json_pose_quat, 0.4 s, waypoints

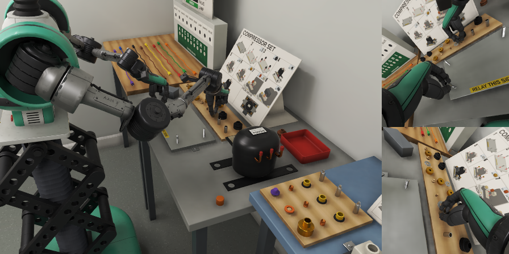R 598 10 840, 0 0 -100, 64 77 0, 5, tips 15 36 125, 24 55 126, 6 58 126, -10 40 67, -22 39 60. L 407 100 872, 1 1 -100, -99 -17 -1, 3, tips 15 -38 124, 24 -56 125, 6 -54 125, -10 -43 56, -22 -42 51. Base. Camera 127 -993 1485, 30 78 -55, 93 -36 -1
{"right": {"position": [0.598, 0.010, 0.840], "rotation": [0.001, 0.340, 0.940, 0.000], "gripper": 0.005, "thumb": [0.015, 0.036, 0.125], "index": [0.024, 0.055, 0.126], "middle": [0.006, 0.058, 0.126], "ring": [-0.010, 0.040, 0.067], "little": [-0.022, 0.039, 0.060]}, "left": {"position": [0.407, 0.100, 0.872], "rotation": [0.006, -0.765, 0.644, 0.000], "gripper": 0.003, "thumb": [0.015, -0.038, 0.124], "index": [0.024, -0.056, 0.125], "middle": [0.006, -0.054, 0.125], "ring": [-0.010, -0.043, 0.056], "little": [-0.022, -0.042, 0.051]}, "base": [0.000, 0.000, 0.000]}

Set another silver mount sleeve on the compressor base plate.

{"right": {"position": [0.590, -0.003, 0.877], "rotation": [0.000, 0.352, 0.936, 0.000], "gripper": 0.000, "thumb": [0.016, 0.046, 0.122], "index": [0.023, 0.052, 0.124], "middle": [0.006, 0.052, 0.123], "ring": [-0.010, 0.040, 0.064], "little": [-0.021, 0.039, 0.057]}, "left": {"position": [0.407, 0.099, 0.872], "gripper": 0.000, "thumb": [0.016, -0.049, 0.121], "index": [0.022, -0.050, 0.123], "middle": [0.006, -0.050, 0.123]}}
